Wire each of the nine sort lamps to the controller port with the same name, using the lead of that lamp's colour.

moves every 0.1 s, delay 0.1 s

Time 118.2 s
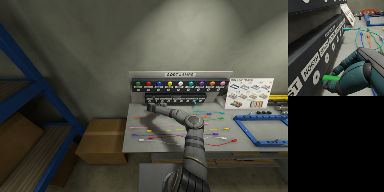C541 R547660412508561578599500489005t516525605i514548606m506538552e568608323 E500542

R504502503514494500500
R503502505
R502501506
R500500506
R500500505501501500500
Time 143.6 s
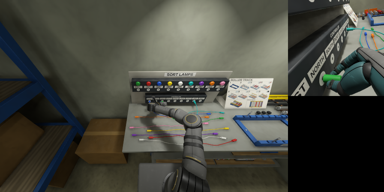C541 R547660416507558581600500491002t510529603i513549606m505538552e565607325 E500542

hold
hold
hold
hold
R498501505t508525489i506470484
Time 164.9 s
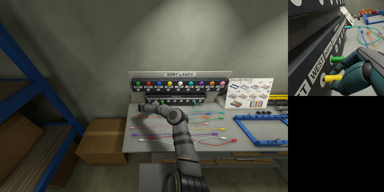C541 R531660416512554584599499486000t506532603i514550606m506538553e545600328 E500542

R498501504t501503499i500496499
Rt500499500i500501500
R499501503t500498500
R500501501t501498500i500500499
R501500499t501497500i500501499
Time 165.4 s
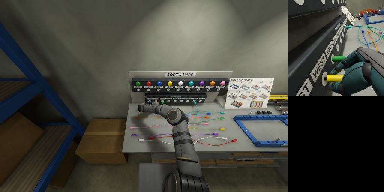C541 R531660416512554584599500486003t505530603i513554607m506538553e545600328 E500542

R501500497500499500500t503495500i500503499m500499503
R502500493498497500500t505495501m500499506
R503501488497494500500t505497501i499501499m500499506
R503501484496492501500t504498501i499499500m500500505
R504502482496492501500t503499501m500500502
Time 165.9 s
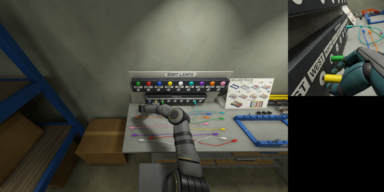C541 R531660414509555583599499489009t509525604i513556605m506536558e547598327 E500542

R503502482496492501500m499500502
R503502485497493500500i500499500m499500502
R502501490498495500500
Rm500500502
hold
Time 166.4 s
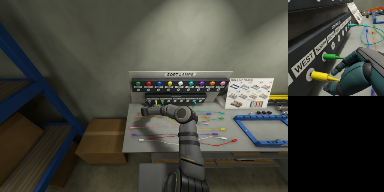C541 R532661408500558581600500500010t512524605i513555606m505536561e554593325 E500542

hold
hold
R501500501t500505500i500495500
R502500501t500506500i500494500
R502501501t500506500i500494500
Rt501503499i501496499
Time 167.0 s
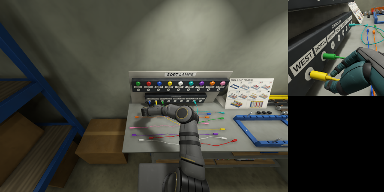C541 R532661408499559581600500501003t512528605i513551606m505536563e554592325 E500542

Rt501508498i501492498m500500498
Rt500502499i500497499m500501500
R501499501t500506498i501494498m500500499
R501500502t501510497i502490497m500500497
R500500504t501511496i502489496m500500497
R500500505m500500497
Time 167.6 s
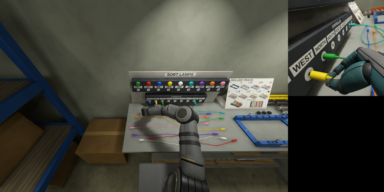C541 R532662408500559581600500501000t512532604i514546605m505537560e554593325 E500542

R500499507t501511496m500500497
R500499508
Rm500500497
hold
hold
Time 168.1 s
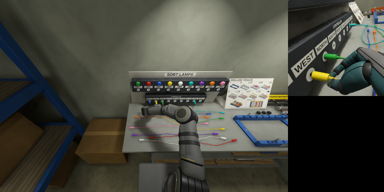C541 R532661409500559581600500500000t510533603i514547605m505537556e553593325 E500542

Rm500500498
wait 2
R498499506t505513495i503486494m500501499
R497498508i503485494m500501499
R497497510t504514495
R496497512
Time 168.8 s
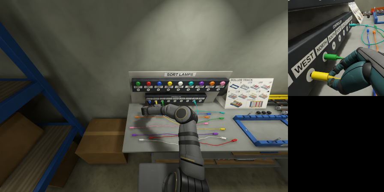C541 R532661410500559581600500500000t511534603i516547605m505538553e553593326 E500542

R496499514
R495500514
R497500512
hold
R498501508
R499501505
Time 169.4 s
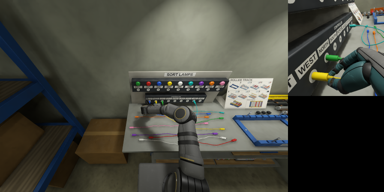C541 R531660411501559581600500499000t510534603i517546605m505538553e552594327 E500542

R500501502
R500501501
hold
hold
hold
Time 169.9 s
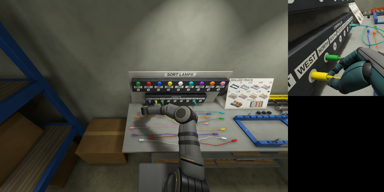C541 R532660410500559581600500500000t511534603i517546605m505538553e553593325 E500542

hold
R500500501500500500500
hold
hold
hold
R500500500
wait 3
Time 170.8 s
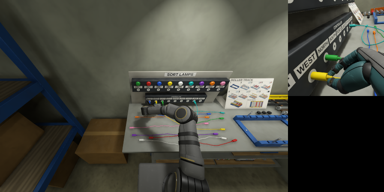C541 R532660409500559581600500500000t512534603i518546605m505538553e553593325 E500542

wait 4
Ri499485493
Rt502508497i498489495m500500501
Rt501496500i495501498m500499505
Rt501486501i493512500m500500507
Rt502484501i497515500m500500505
Ri497513501m500500505
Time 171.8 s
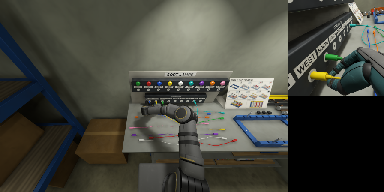C541 R532661409500559581600500500000t512530603i515548604m505537557e553593325 E500542

Rt501495500i499506500m500500502
Rt500499500i499501500
R501499499m500500501
R501495493
R500489485500499500500
R500482476
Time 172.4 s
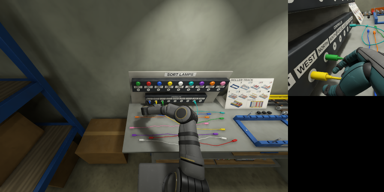C541 R532660409500559581600500500017t513519604i513560605m505537562e553592325 E500542

R501478468
R507478467498498498500
R514480468495496496500
R525485474491493492500
R536490479487490488500e522473476
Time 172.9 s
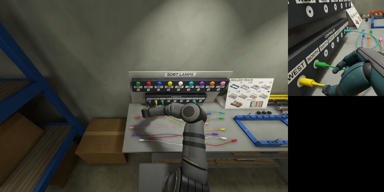C541 R534652397499561579600497504017t512519604i513560605m505537562e559579318 E500542

R543495483485488485500
R546499485484487484500
R546502485484487484500
R547503485483487484500
R547504485483487484500
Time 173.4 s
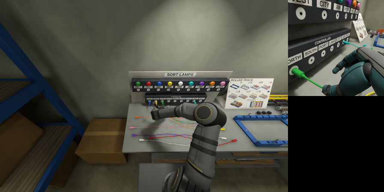C541 R549651390500574567596482520017t512519604i513560605m505537562e566572310 E500542

R547504485483487484500e511484476
R546504485484487484500e510486478
R546504485484487484500e509488479
R546505485484486484500
R546505486483486484500
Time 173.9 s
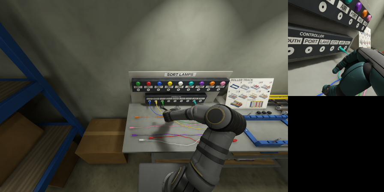C541 R567653384507587549585469543017t512519604i513560605m505537562e570565301 E500542

R546505486483486484500
R546505486483487484500
R546505485484487484500
R545505485484487484500
R545505485484487484500e506498490
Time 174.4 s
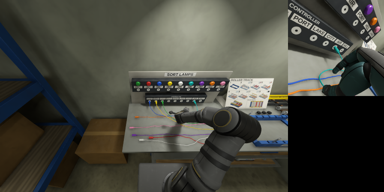C541 R586656377520593531567464565017t512519604i513560605m505537562e571561295 E500542

R545505486484487484500e507499492
R546505486483487484500e508501493
R545505486483486484500
R545506485483486484500
R545506485484486484500
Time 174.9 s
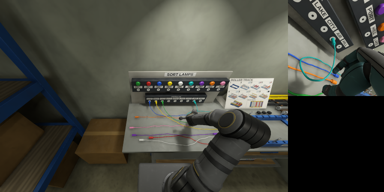C541 R604658371536592515545468583017t512519604i513560605m505537562e574561291 E500542

R545506485484487484500
R545506484484487484500
R545506484484487484500
R545507484484487484500
R544507485484487485500
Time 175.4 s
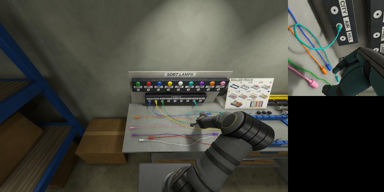C541 R623660365554584504523481596017t512519604i513560605m505537562e577563291 E500542

R542506486484487485500
R534505488487490488500
R525504491491492491500
R515502495495496494500
R508501497497498497500
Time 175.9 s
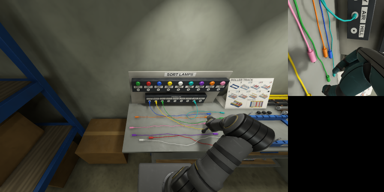C541 R639662359569573498505498600017t512519604i513560605m505537562e580566291 E500542

hold
R500500500
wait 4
R499500501
hold
hold
hold
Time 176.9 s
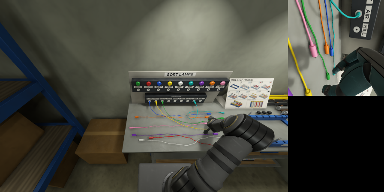C541 R640662358571571498503500600017t512519604i513560605m505537562e581567292 E500542

hold
B500491500
B500477500
B501462500
B501457500
B501461500
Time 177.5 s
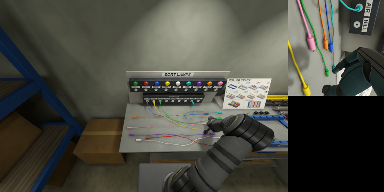C541 R641662358571571498503500600017t512519604i513560605m505537562e584567292 E500542

B500475500
hold
hold
hold
hold
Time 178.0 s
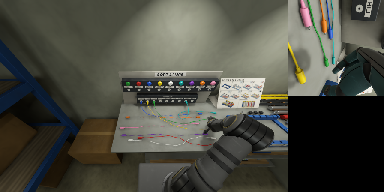C541 R640662359571571498503500600017t512519604i513560605m505537562e580566292 E500542

hold
hold
hold
R499511498
R499520495500501500500
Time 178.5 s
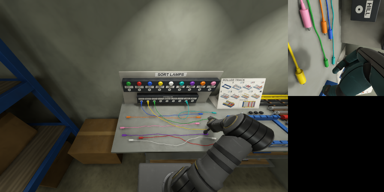C541 R640662358571571498503500600017t512519604i513560605m505537562e581567292 E500542

R499520495
hold
hold
hold
hold
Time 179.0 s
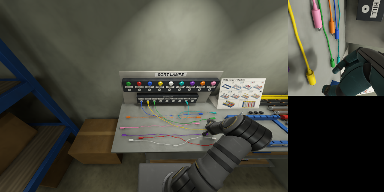C541 R640668357570571497504500600017t512519604i513560605m505537562e583569293 E500542

R503511499500499500500
R506521498
R508528497500498500500
R509529498
R506524499
R504518499
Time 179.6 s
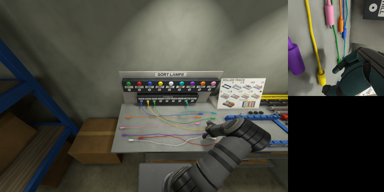C541 R642675356570571498502500600017t512519604i513560605m505537562e587575293 E500542

R502510500
R501505500
hold
Rt501501500
Rt501507499i501493499m500500499
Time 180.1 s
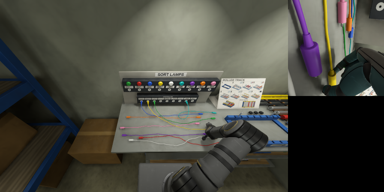C541 R643679356571571499502500600017t512519604i512560605m505537562e589578294 E500542

Rt502514497i502487497m500500497
R500500500500499500500t503521494i503480494
R500499500t503522492i504479492m500500497
Rt502519492i503481492m500500497
R499499500500500500500t502518493i502481492
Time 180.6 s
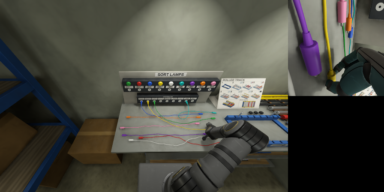C541 R644679356571570499501500600002t512530602i516551603m505537558e590578294 E500542

Rt503518493i500481492m500500497
Rt504519492i501479491
Rt505518493i500482493m500500498
Rt507520491i498481491m500500498
hold
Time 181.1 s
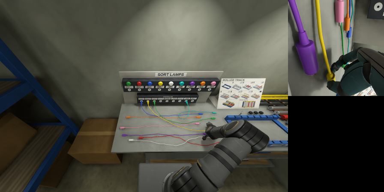C541 R644678356571570499502499600000t510530602i521548604m505537555e589578294 E500542

Rt509521491i498481491m500501498
Rt508519492i503483493
Rt504512496i501491497
R500494500t502509498i500494498
R499484501t501511496i498490496
